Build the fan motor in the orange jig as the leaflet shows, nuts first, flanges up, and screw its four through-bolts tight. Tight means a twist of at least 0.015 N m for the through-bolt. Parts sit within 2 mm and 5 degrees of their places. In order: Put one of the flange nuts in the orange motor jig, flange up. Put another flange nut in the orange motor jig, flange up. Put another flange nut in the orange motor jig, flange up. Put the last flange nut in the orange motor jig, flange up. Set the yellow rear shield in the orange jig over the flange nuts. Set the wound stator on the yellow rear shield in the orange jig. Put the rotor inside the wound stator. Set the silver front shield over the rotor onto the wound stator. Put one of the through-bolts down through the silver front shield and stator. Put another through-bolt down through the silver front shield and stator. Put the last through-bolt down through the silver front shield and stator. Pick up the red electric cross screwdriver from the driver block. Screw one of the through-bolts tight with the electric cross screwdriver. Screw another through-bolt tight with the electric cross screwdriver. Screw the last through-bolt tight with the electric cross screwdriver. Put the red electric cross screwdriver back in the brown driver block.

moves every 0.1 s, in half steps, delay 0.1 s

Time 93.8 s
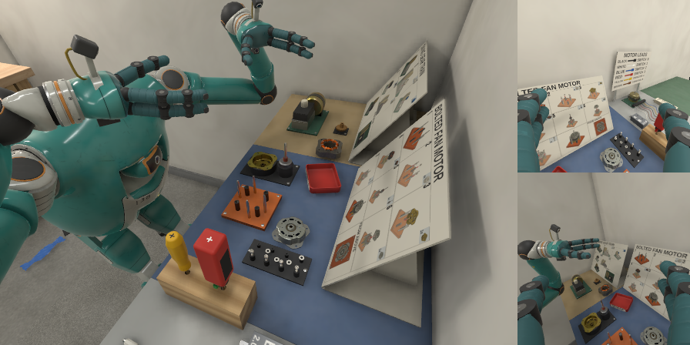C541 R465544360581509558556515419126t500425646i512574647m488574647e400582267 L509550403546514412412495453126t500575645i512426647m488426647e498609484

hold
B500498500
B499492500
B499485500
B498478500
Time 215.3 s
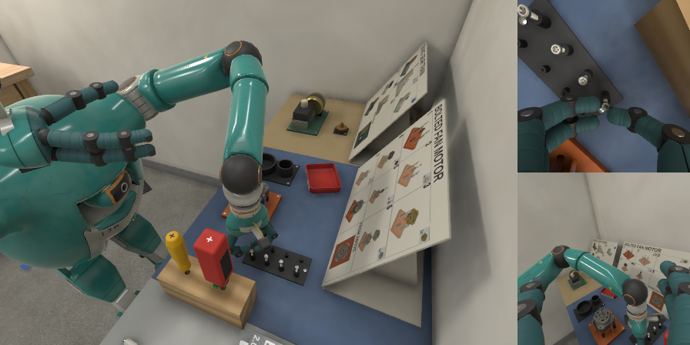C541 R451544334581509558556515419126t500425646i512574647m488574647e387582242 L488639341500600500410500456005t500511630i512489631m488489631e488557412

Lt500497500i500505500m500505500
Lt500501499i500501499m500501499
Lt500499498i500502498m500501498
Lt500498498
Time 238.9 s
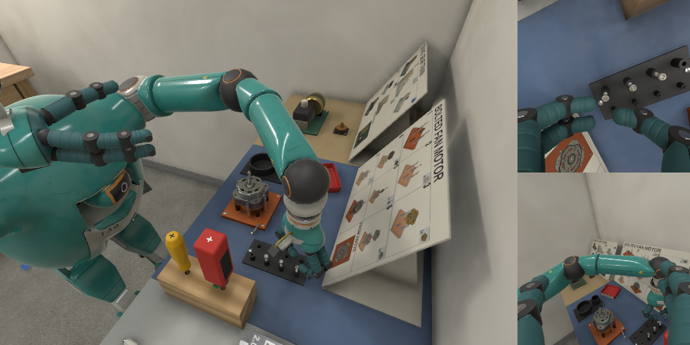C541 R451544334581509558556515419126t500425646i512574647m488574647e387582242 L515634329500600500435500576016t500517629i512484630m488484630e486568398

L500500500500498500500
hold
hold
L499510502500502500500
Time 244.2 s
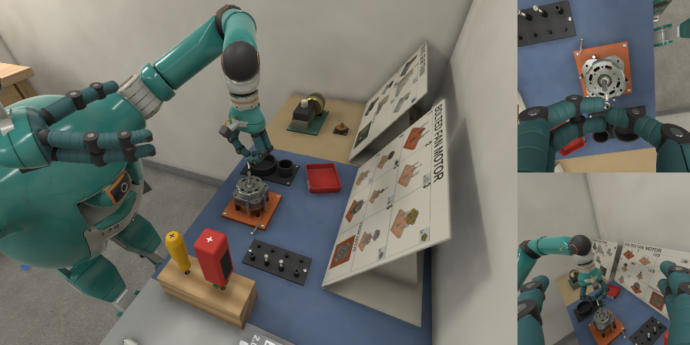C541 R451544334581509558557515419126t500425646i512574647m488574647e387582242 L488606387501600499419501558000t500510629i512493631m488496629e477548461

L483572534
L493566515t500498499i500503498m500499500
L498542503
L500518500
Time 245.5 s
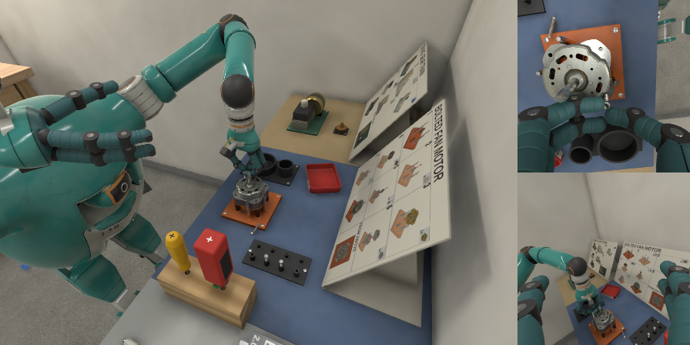C541 R451544334581509558556515419126t500425646i512574647m488574647e387582242 L486624392500600500417500556000t500510629i512493631m488495629e478555465

L501506503
hold
hold
hold
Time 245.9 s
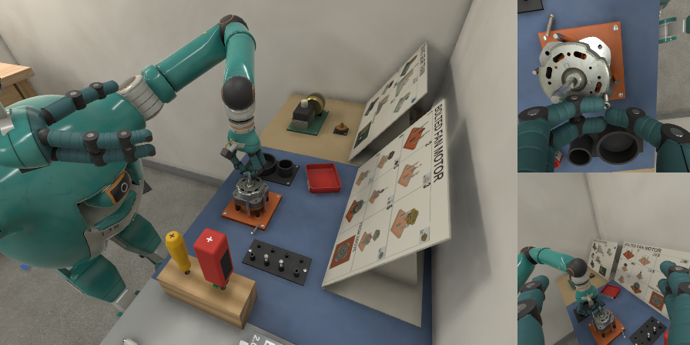C541 R451544334581509558556515419126t500425646i512574647m488574647e387582242 L486624392500600500417500556000t500510629i512493631m488495629e478555465

L500500500t500499499i500502499
L500502500t500500499i500501500
Lt500502500i500498500m500498500
Lt500503500i500497500m500497500
Lt500504500i500495500m500495500
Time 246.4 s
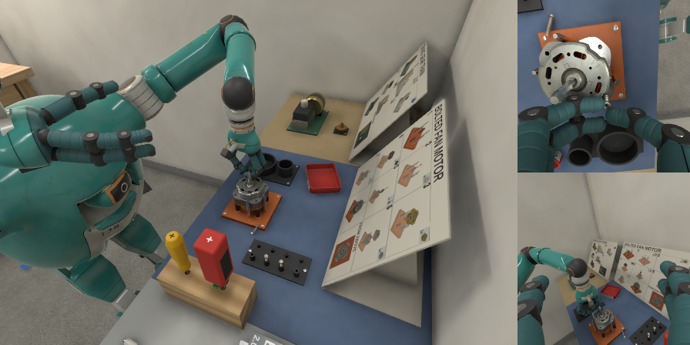C541 R451544334581509558556515419126t500425646i512574647m488574647e387582242 L486625392500600500417500556001t500511629i512492631m488495629e478555465

Lt500507500i500492500m500491501
Lt500505500m500492501
Lt500502500m500494501
hold
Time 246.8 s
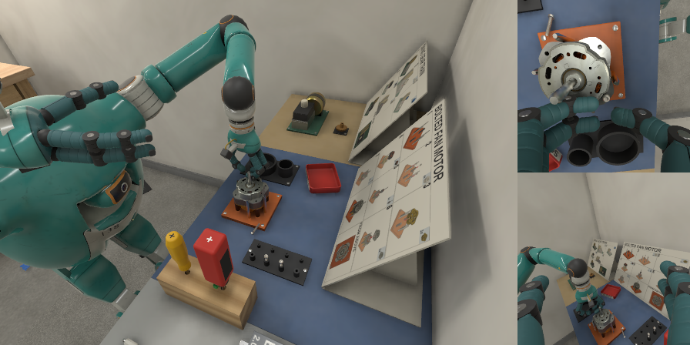C541 R451544334581509558556515419126t500425646i512574647m488574647e387582242 L486625392500600500417500556015t500517629i512485631m488486630e478555465

hold
L500480500m500499500e494488501
L500458500e490480505
L501438498
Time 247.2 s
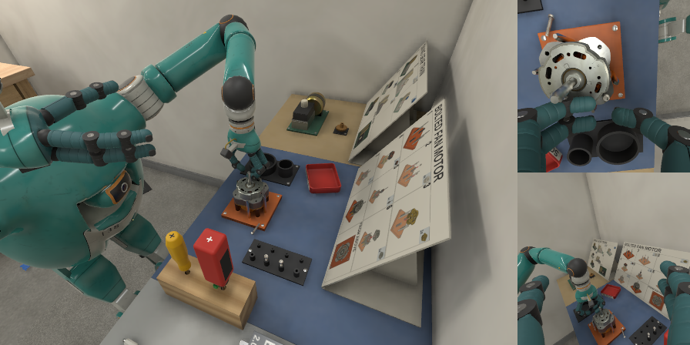C541 R451544334581509558556515419126t500425646i512574647m488574647e387582242 L486623392500600500417500556016t500517629i512484631m488485631e478554465

L504432490
L515444460
L524466430500502500500
L532484411500504500500e529482412
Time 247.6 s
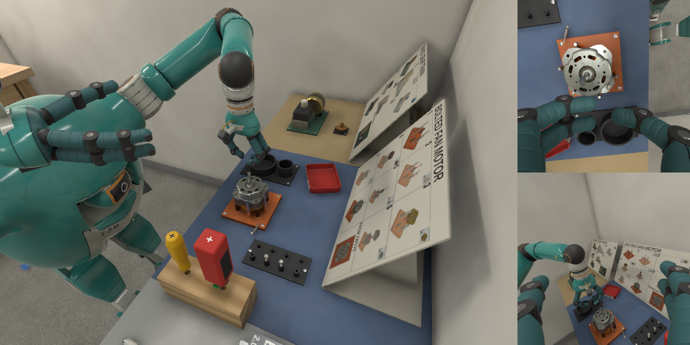C541 R451544334581509558556515419126t500425646i512574647m488574647e387582242 L487610389500600500417500556016t500517629i512484631m488484631e478550462

L532496407e526486405
L533500405500502500500e524494402
L533502405500504500500e520502404
L535500406499504497500e511502406
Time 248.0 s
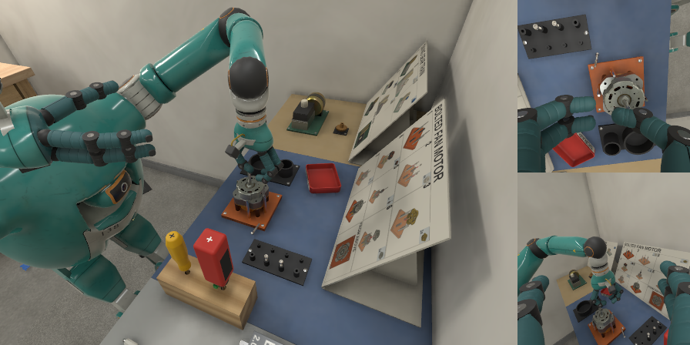C541 R451544334581509558556515419126t500425646i512574647m488574647e387582242 L495608366499600500419499558016t500517629i512484631m488484631e484547437

L535502406499504497500
L534512408
L531526413498502499500
L527552427498504499500
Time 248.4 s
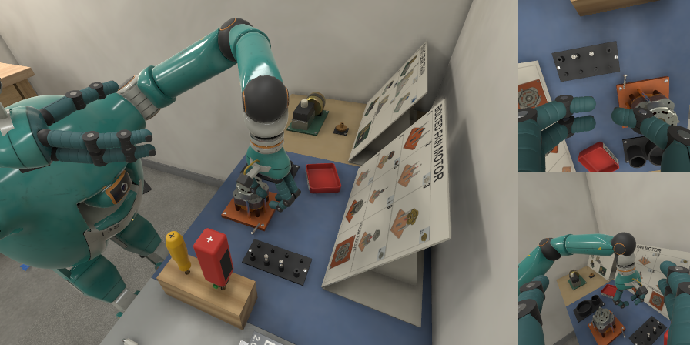C541 R451544334581509558556515419126t500425646i512574647m488574647e387582242 L502610346499600501420499560016t500517629i512484631m488484631e486551416

L520574444
L515586460498502499500e505542458
L511586471498502499500
L506568483
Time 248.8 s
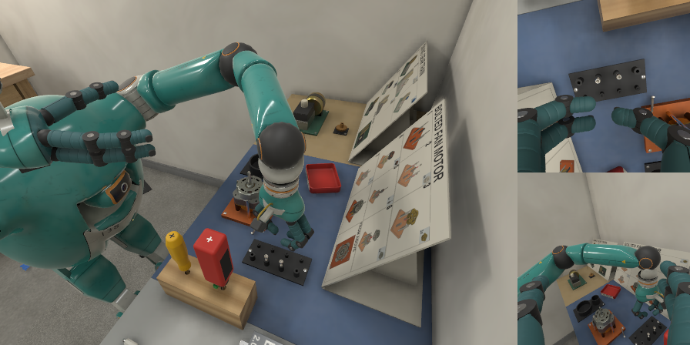C541 R451544334581509558556515419126t500425646i512574647m488574647e387582242 L506625335499600500421499562016t500517629i512484631m488484631e487560405

L503548492498502499500
L500524496
hold
hold
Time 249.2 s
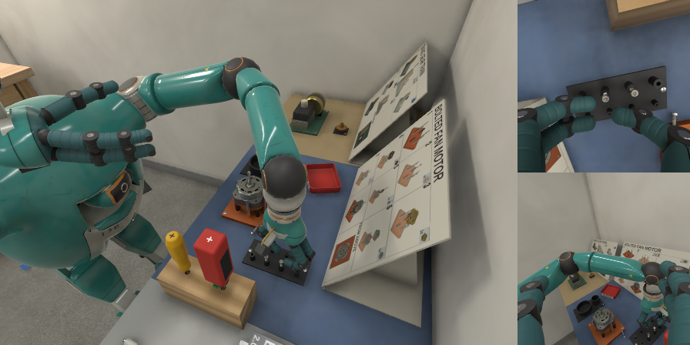C541 R451544334581509558556515419126t500425646i512574647m488574647e387582242 L507634333500600500422500563016t500517629i512484631m488484631e487564404

hold
L499516502
L497530501
L499524502
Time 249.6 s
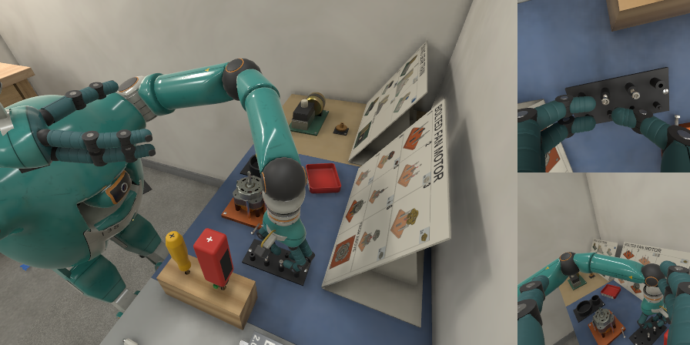C541 R451544334581509558556515419126t500425646i512574647m488574647e387582242 L506637333500600500422500563016t500517629i512484631m488484631e488566404

hold
hold
hold
Lt500495500i500506500m500505500
L498500499
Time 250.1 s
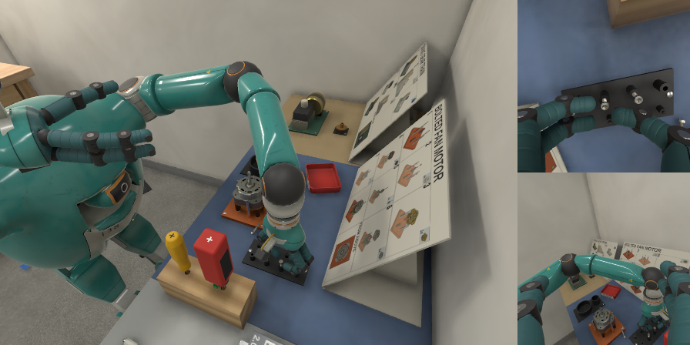C541 R451544334581509558556515419126t500425646i512574647m488574647e387582242 L507638333500600500422500563016t500517629i512484631m488484631e488566404

Lm500505500
Lt500497500i500506499m500505500
Lt500497500i500506500m500505500
Lt500497500m500505500
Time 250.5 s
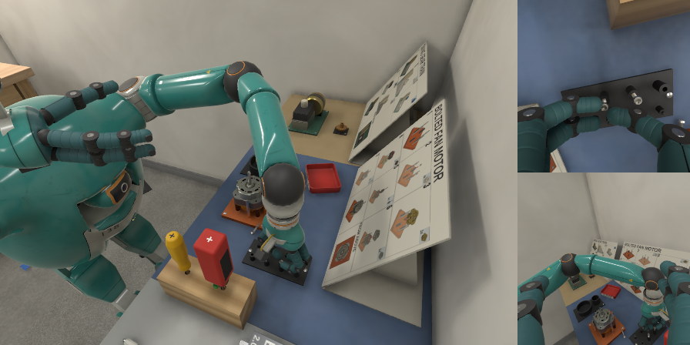C541 R451544334581509558556515419126t500425646i512574647m488574647e387582242 L506638333500600500422500563003t500511630i512491631m488491631e488566404

Lt500500499i500501500m500500499
Lt500499498i500501498m500500499
Lt500498498i500502498m500501499
Li500502498
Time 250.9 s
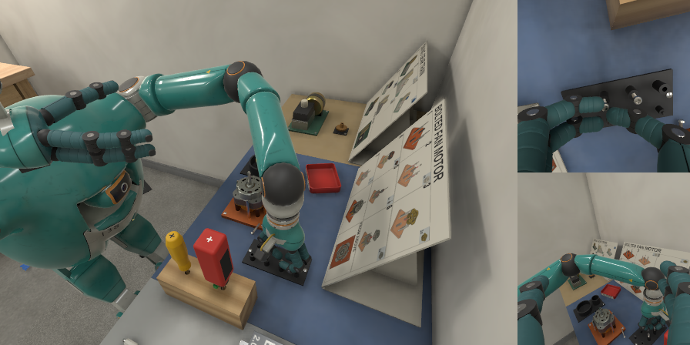C541 R451544334581509558556515419126t500425646i512574647m488574647e387582242 L506638333500600500422500563002t500511629i512492631m488493630e488566404

Lt500497499i500503499
hold
Li500504498m500501500
hold
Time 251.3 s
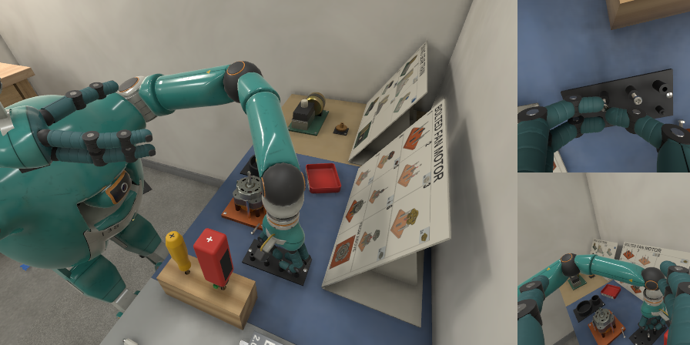C541 R451544334581509558556515419126t500425646i512574647m488574647e387582242 L506638333500600500422500563000t500510629i512492631m488495630e488566404

hold
L500482500t500497499
L500460500
L500438507501498498500
L498428518501494498500
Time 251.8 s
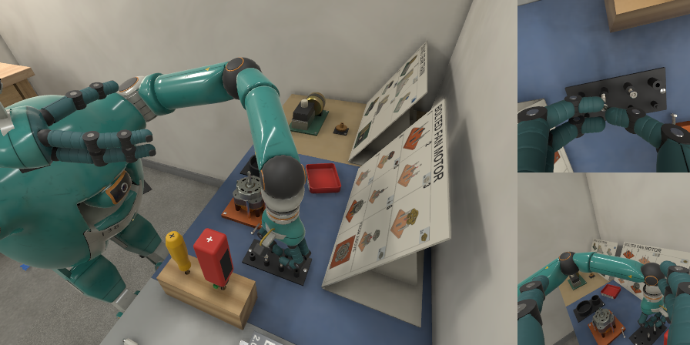C541 R451544334581509558556515419126t500425646i512574647m488574647e387582242 L506631334500600500422500562000t500509629i512494630m488495630e487562405

L494430541500490500500t500498499m500501500e496450545
L490442565499488502500i500502500e500454568
L489464582500488500500
L489488578502490501500m500501500
